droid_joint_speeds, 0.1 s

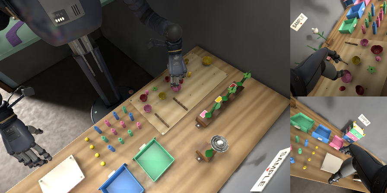R joints 43 82 -63 133 -141 59 -117, 430 -310 214, 0 0 -100, 100 0 0, 96, tips 15 -12 123, 21 106 124, 4 106 125, -13 107 122, -28 104 102. L joints -10 29 5 121 41 -72 -14, 423 280 116, 1 -1 -100, -91 42 -1, 32, tips 15 -24 125, 24 -70 125, 7 -71 126, -10 -40 66, -21 -39 60. Torso joints 820. Base. Camera 772 -32 742, -48 21 -85, 54 84 -10

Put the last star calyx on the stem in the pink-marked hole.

[-0.01, -0.02, -0.01, -0.02, -0.02, -0.01, 0.00, 0.00, 0.000, 0.000, 0.000, 0.000, 0.000, 0.000, 0.000, 0.000, 0.000, 0.000, 0.000, 0.000, 0.000, 0.000, 0.000, -0.42, -0.21, -0.27, 0.16, -0.34, 0.26, -0.11, 0.67, 0.000, 0.000, 0.000, 0.000, 0.000, 0.000, 0.000, 0.000, 0.000, 0.000, 0.000, 0.000, 0.000, 0.000, 0.000, 0.007, 0.000, 0.000, 0.00]
